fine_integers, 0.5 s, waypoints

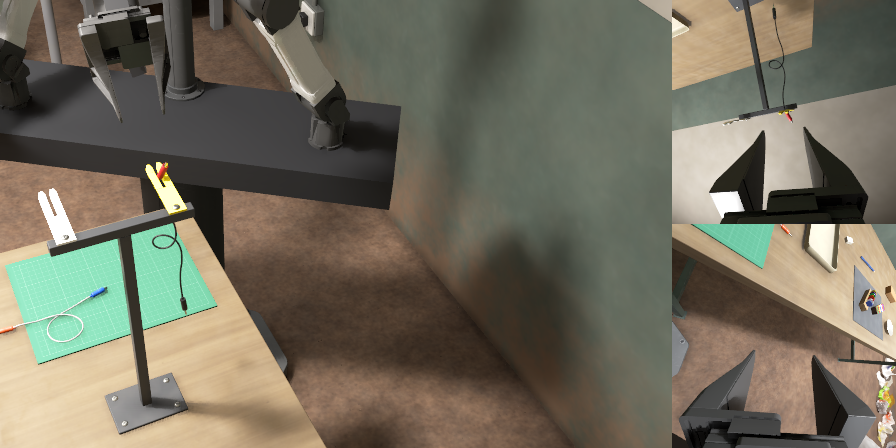R 303 -304 82, 68 1 -73, 56 -65 51, 75. L 475 94 380, 83 41 -38, -40 91 10, 51. Camera 1351 402 1030, -74 -4 -68, -12 99 7
30334,-30387,8178,24307,11185,9708,7500,47549,9417,37960,-3395,19446,3704,5073

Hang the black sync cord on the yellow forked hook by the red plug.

30327,-30374,8183,24305,11190,9710,7500,45369,8832,38921,-3549,19342,3637,5073
